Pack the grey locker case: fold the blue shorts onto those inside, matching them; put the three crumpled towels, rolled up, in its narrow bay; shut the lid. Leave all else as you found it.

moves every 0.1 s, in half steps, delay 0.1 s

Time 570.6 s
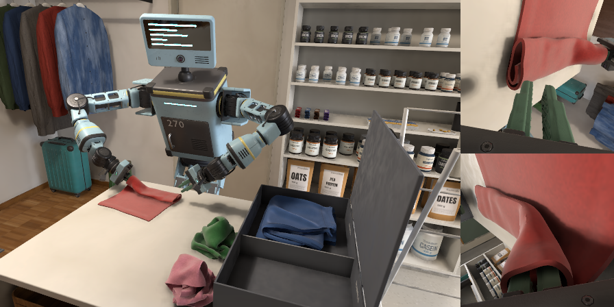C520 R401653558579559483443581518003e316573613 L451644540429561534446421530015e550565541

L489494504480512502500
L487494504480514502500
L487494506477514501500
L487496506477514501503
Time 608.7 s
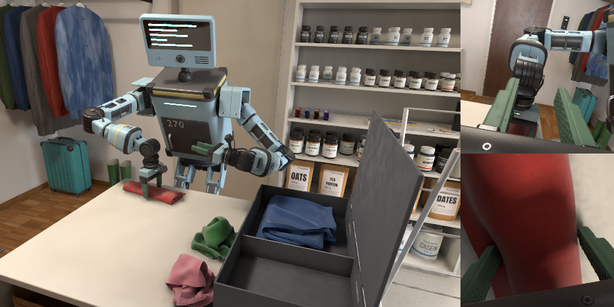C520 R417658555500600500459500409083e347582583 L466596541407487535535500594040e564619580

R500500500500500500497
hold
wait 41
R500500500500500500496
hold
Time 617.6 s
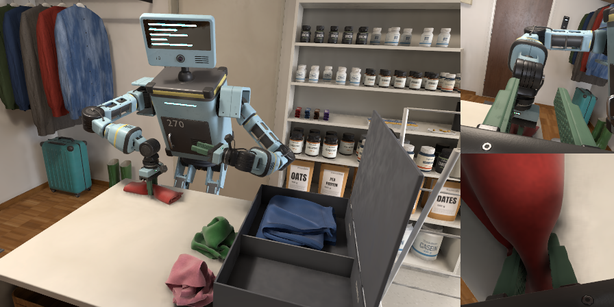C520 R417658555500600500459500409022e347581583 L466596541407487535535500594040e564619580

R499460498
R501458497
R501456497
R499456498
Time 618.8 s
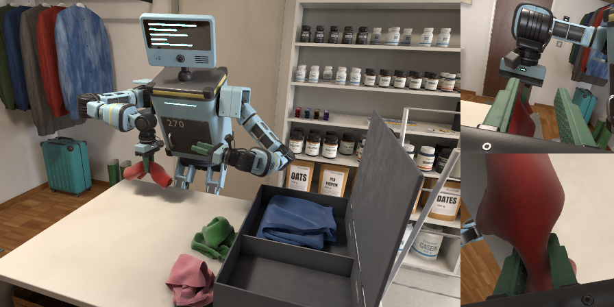C520 R415628553500600500459500409022e344566584 L466596541407487535535500594040e564619580

R492462494
R492468496
R495480497
hold
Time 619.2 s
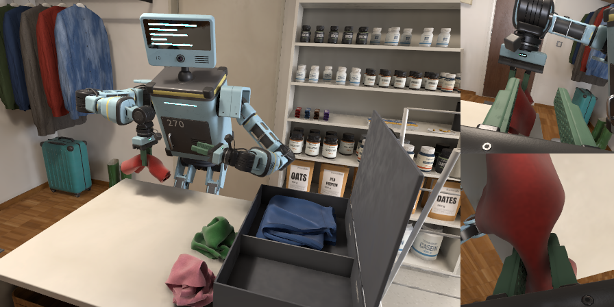C520 R413621552500600500459500409022e342561585 L466596541407487535535500594040e564619580

hold
hold
hold
hold
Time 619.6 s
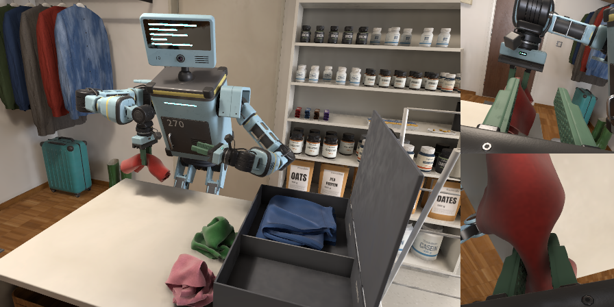C520 R413620552500600500459500409022e342560585 L466596541407487535535500594040e564619580

hold
hold
hold
hold
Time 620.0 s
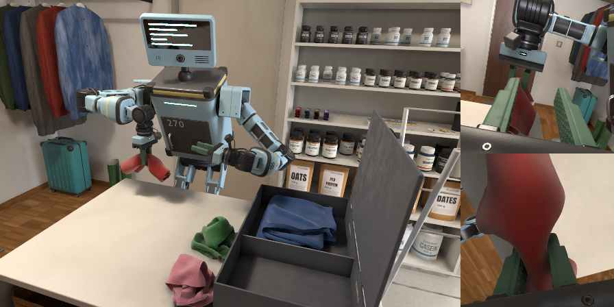C520 R413621552500600500459500409022e342560585 L466596541407487535535500594040e564619580

R485492501502506499500
R472486503502514499500
R463482504500518500500
R461482504501520502500
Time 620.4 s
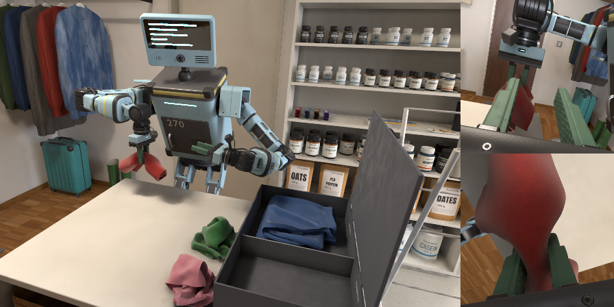C520 R409619552501600500453501412022e340560587 L466596541407487535535500594040e564619580

R460478505501520502506
R458478506500522500500
R455478504500524500500
R455478504502524499500
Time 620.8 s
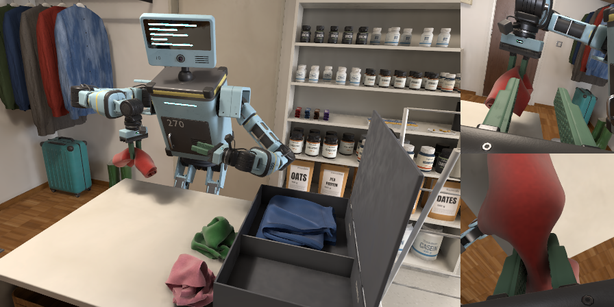C520 R400614553500600500440500420021e334558592 L466596541407487535535500594040e564619580

R457478504500522500500
R460482505501520502500e477486526
R464484506501518502500e482486523
R468484504500518500500e482490523
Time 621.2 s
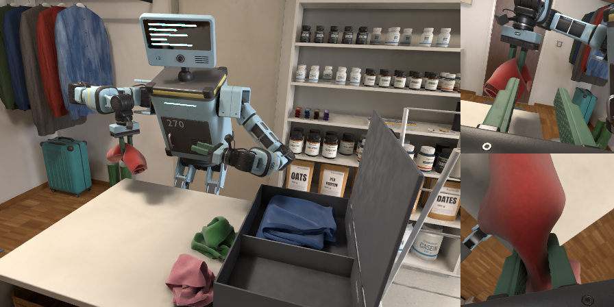C520 R391610555500600500428500431021e328555598 L466596541407487535535500594040e564619580

R480490502
R494496500
hold
hold
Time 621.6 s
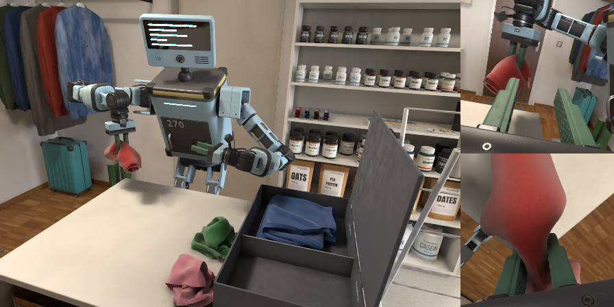C520 R388608555500600500424500435021e325554602 L466595541407487535535500594040e564619580

hold
R500500500500502500500 B502504505
B506510514
B509518523
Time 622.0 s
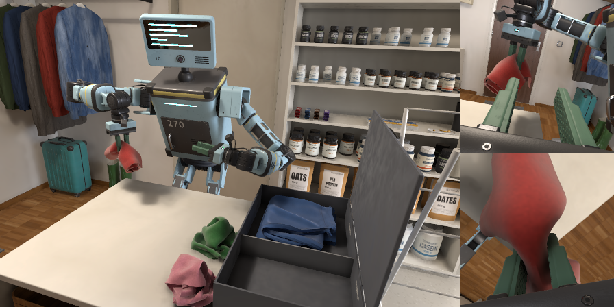C520 R389608554500600500424500435021e326554601 L467595541407487534534500594040e565619580

B512524531
B515529538
B516532542
B517534544
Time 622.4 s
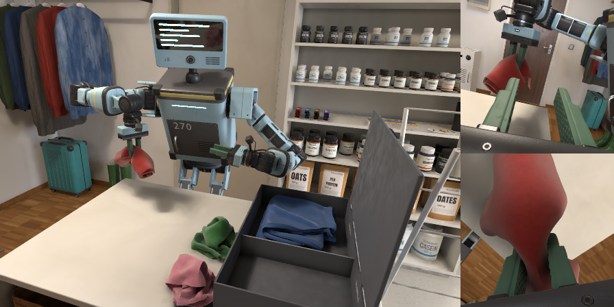C520 R408608539500600500431500428021e338554582 L487595534404487524525500597040e578619582

B517533543
R500500500500498500500 B515531540
B513527536
B511521529
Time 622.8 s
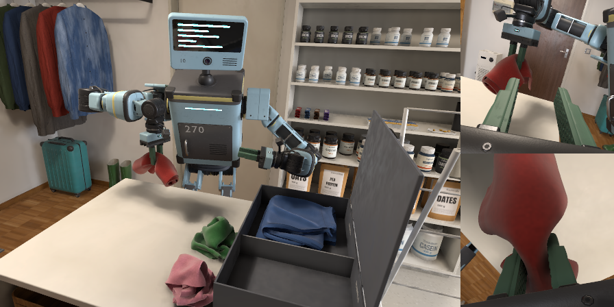C520 R434608522500600500441500419021e360554556 L513596528402487512512500599040e598619588

B508515520
B504508511
hold
B500500501
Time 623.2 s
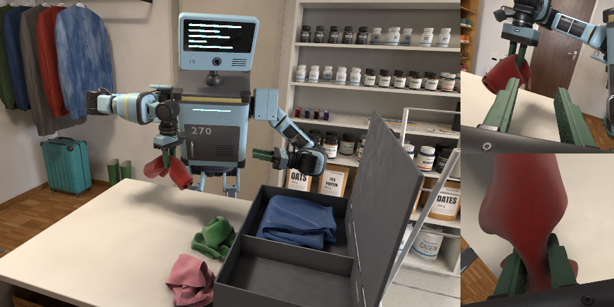C520 R445608517499600500445500416021e371554544 L524596526401487507507500600040e607619592

B501501501
R502500499500498500500 B502503503
B502504504
B502504506
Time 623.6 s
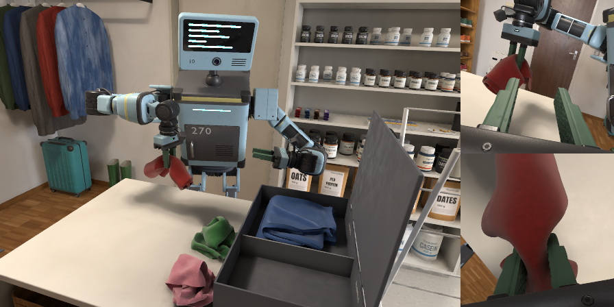C520 R446608517500600500446500416021e372554544 L524596526401487506506500600040e607619592

B503505507
B503505507
B503506508
B504507509
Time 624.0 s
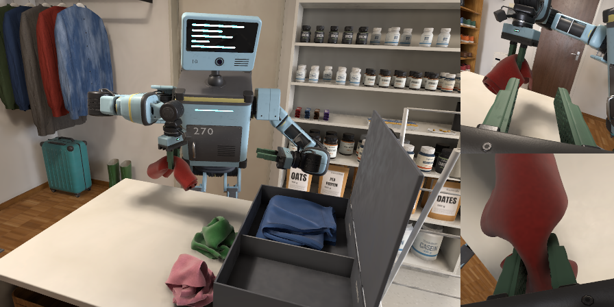C520 R450608515500600500448500415021e376554540 L528596526401487504504500600040e610619593

B504508510
B504508510
B504508511
B505508511
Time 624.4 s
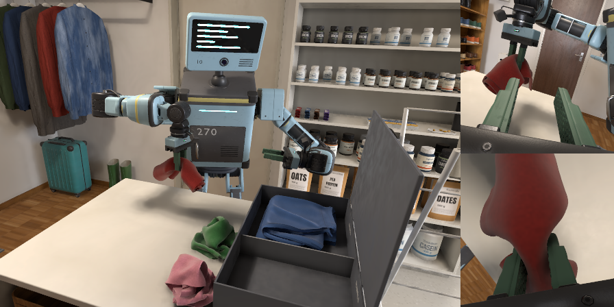C520 R457608512500600500450500413021e381554535 L535596526401487501501500600040e614619596

B505509511
B505509512
B505509513
B505509513
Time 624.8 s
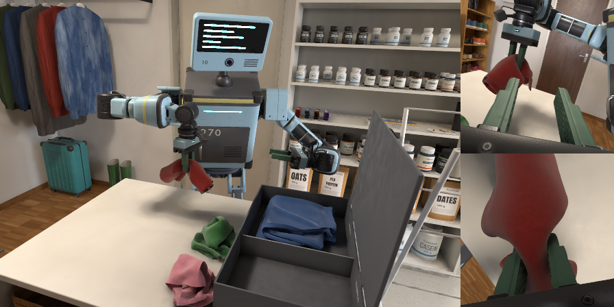C520 R465608509500600500454500411021e388554530 L542596526401487497498500600040e619619598

B505509512
B505509512
B505510512
B505509512
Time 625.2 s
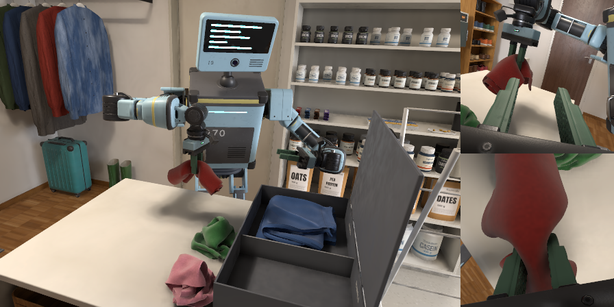C520 R473608506500600500457500410021e396554524 L550596526401487494494500600040e623619601

B505509512
B504509511
B504508511
B504507510
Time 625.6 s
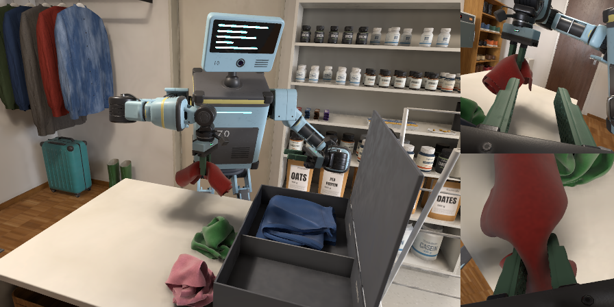C520 R481608504500600500460500408021e404554519 L557596526401487490490500600040e628619604

B504507510
B504507509
B503506508
B503505507
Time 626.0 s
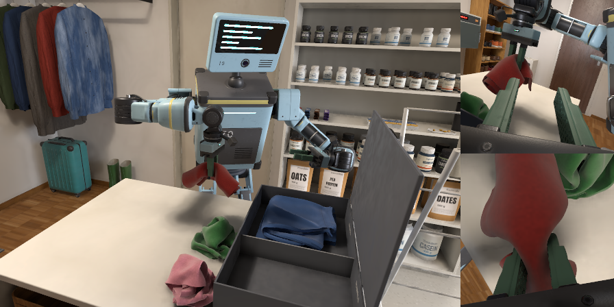C520 R488608502500600500463500407021e410554515 L563596527402487487487500599040e632619607

B502504506
B502504505
B502503504
B501502503
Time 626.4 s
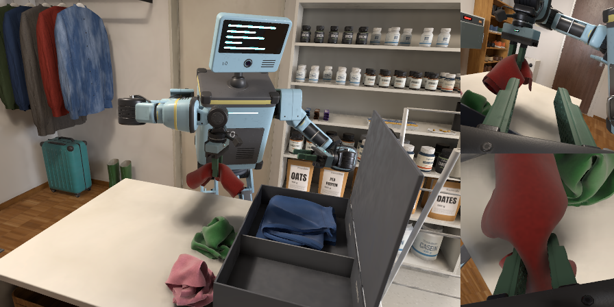C520 R492608501500600500465500407021e414554512 L567595527402487486486500599040e634619608

B501501502
hold
hold
hold
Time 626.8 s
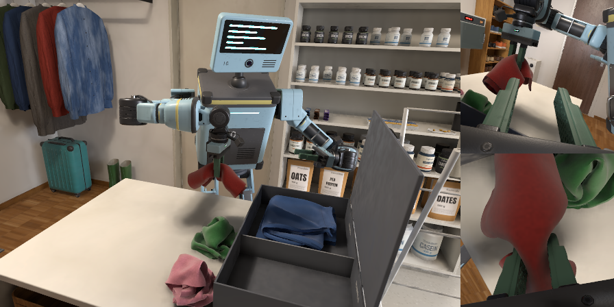C520 R493608501500600500465500406021e415554511 L567596527402487485485500599040e635619609

hold
hold
hold
hold
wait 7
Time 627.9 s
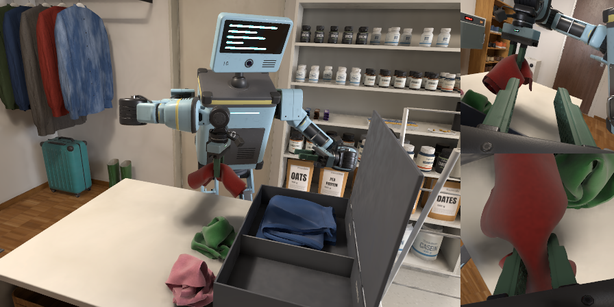C520 R493608501500600500465500406021e415554511 L567596527402487485485500599040e635619609

hold
hold
hold
hold
